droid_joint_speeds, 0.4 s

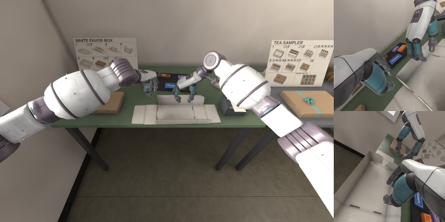R joints 82 31 -48 81 83 -78 -48, 796 -97 862, 0 0 -100, 12 99 0, 35, tips 21 30 153, 30 85 155, 6 85 154. L joints 86 42 -64 105 40 -60 40, 810 82 908, 18 -7 -98, -91 37 -19, 18, tips 21 -38 152, 30 -76 154, 6 -76 153. Torso joints 430. Base. Head 0 47. Camera 218 1 1384, 68 0 -73, 0 -100 0

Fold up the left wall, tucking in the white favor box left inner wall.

[-0.26, 0.32, 0.06, 0.89, -0.81, 0.30, 1.75, 0.92, 0.005, 0.039, -0.012, 0.000, -0.027, -0.010, 0.000, -0.018, -0.005, -0.12, 0.52, 0.02, 0.07, 0.77, 1.00, -1.00, 0.83, -0.001, 0.000, 0.002, 0.000, -0.003, -0.001, 0.001, -0.003, 0.000, 0.000, 0.000, 0.000, 0.000, 0.00, 0.00]
